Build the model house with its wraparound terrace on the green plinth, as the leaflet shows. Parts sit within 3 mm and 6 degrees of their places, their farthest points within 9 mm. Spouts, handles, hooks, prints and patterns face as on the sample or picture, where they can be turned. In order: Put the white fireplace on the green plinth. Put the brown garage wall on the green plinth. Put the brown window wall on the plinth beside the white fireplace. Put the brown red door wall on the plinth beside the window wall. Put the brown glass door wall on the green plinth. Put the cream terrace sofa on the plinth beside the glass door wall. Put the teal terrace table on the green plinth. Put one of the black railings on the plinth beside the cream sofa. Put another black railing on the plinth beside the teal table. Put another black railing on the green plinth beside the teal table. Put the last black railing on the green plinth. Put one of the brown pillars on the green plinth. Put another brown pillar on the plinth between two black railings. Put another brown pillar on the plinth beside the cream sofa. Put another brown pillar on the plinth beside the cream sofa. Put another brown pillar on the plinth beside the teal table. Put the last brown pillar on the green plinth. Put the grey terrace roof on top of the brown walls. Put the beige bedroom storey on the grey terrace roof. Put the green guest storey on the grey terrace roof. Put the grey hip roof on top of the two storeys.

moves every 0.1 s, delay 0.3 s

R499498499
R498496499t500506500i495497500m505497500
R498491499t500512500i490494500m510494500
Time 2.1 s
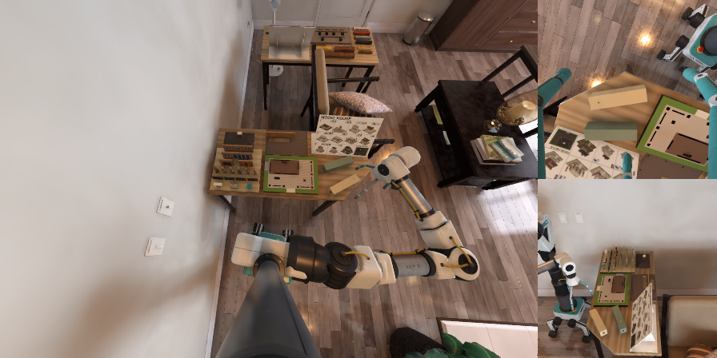C569 R625726329500600500402500519175t500404700i583548700m417548700e643661240

R498490499t500512500i490494500m510494500
R498491499t500511500i491495500m509495500
Rt500511500i490495500m510495500
Rt500511500i491495500m509495500
Rt500511500i491495500m509495500
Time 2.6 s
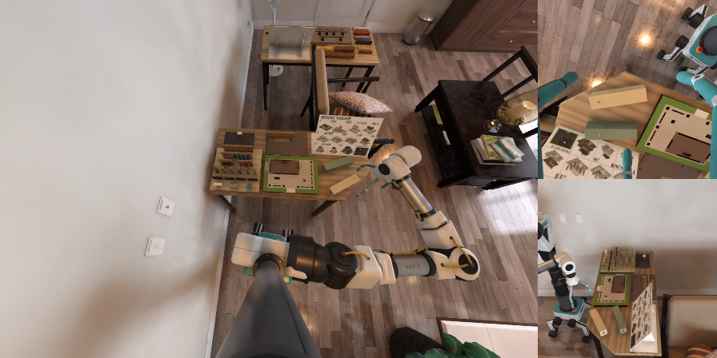C569 R625724329500600500402500519150t500419700i571541700m429541700e643660240

Rt500511500i491494500m509494500
Rt500511500i491494500m509494500
Rt500511500i490494500m510494500
Rt500511500i490495500m510495500
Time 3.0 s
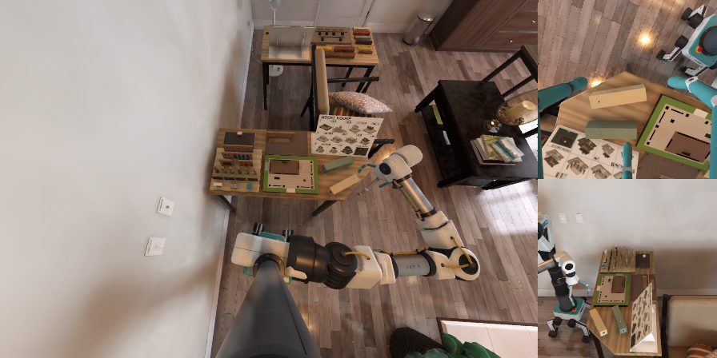C569 R625724329500600500402500519125t500432700i560535700m440535700e643660240

R498498499t500511500i490495500m510495500
R497497499t500512500i490494500m510494500
Rt500512500i490494500m510494500
Rt500512500i490494500m510494500
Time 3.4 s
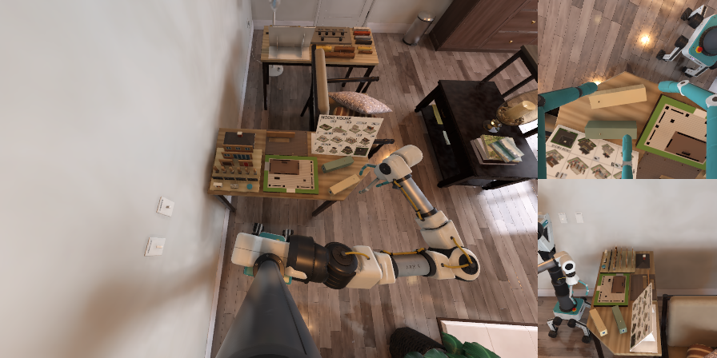C569 R625724329500600500402500519095t500448700i547527700m453527700e643660240

Rt500512500i489494500m511494500
Rt500506500i490494500m510494500
Rt500505500i495497500m505497500
Rt500503499i498499499m502499499
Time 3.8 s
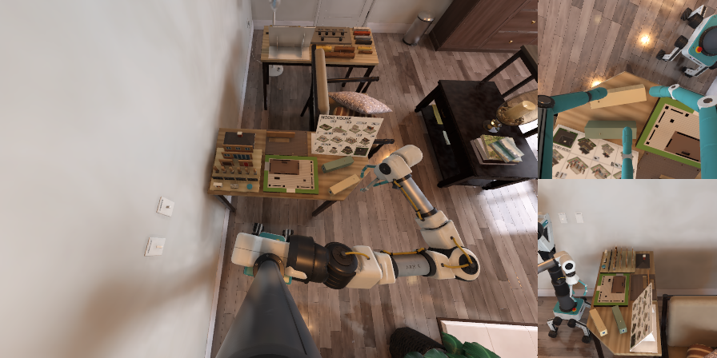C569 R625723329500600500402500519064t500464700i534520700m466520700e643660240

Rt500508498i493496498m507496498 B500501501
Rt500501500i498499500m502499500 B502508508
Rt500498501 B504522522
B507538538
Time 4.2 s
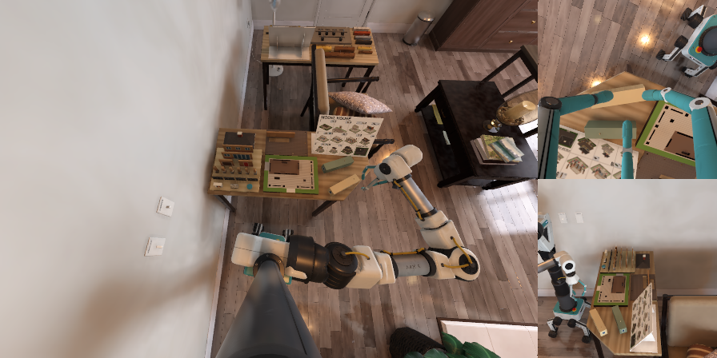C569 R625723329500600500402500519045t500473699i525515699m475515699e643660240

B508551550
B510558557
B510560560
B510556557
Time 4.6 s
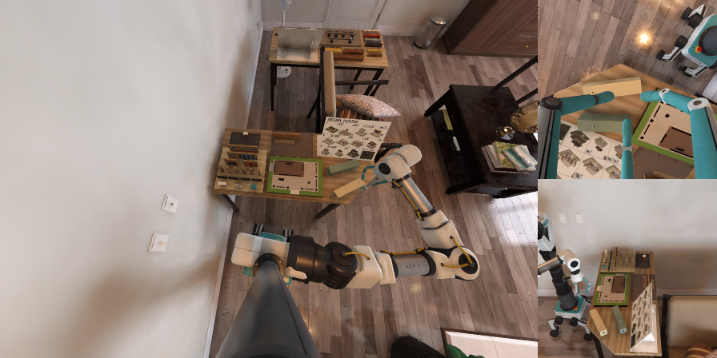C569 R620724331499600500402499519045t500471700i525514700m475514700e633661247

B508546549
B506532535
Rm499500500 B503516520
Ri501500500
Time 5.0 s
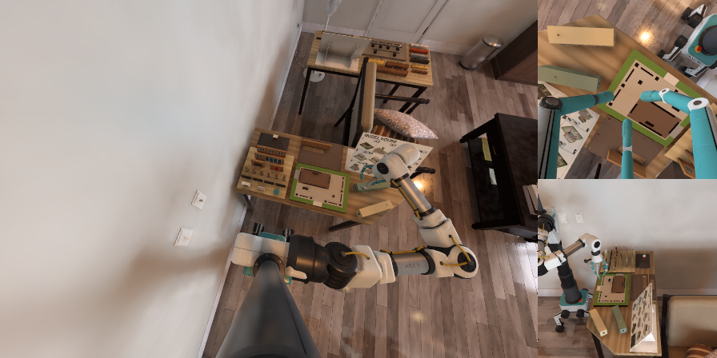C569 R623722329501600500402501519045t500471700i525514700m475514700e642660243

hold
hold
hold
hold
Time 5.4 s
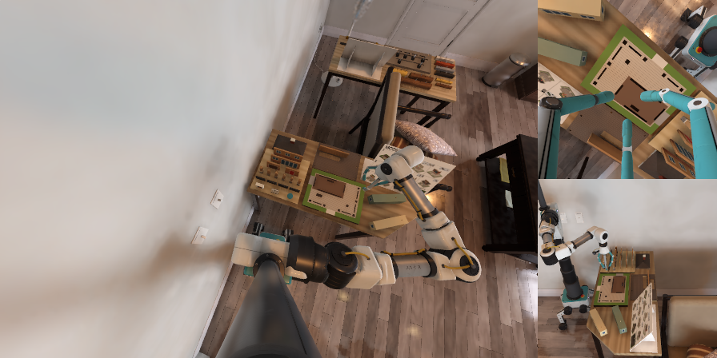C569 R629723328500600500402501519046t500471700i525514700m475514700e649660237

hold
hold
hold
hold
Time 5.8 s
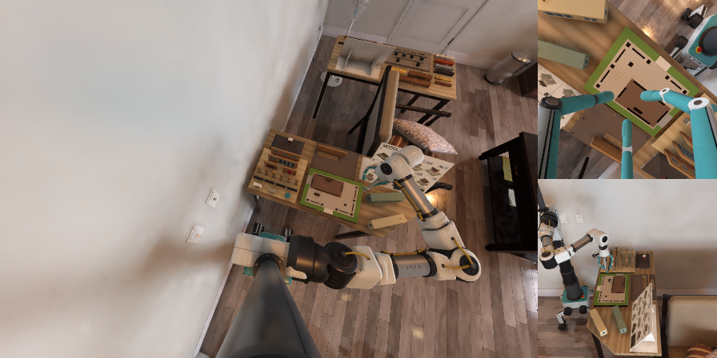C569 R625724329499600500402499519046t500471700i525514700m474514700e642660240

hold
hold
hold
R499499499
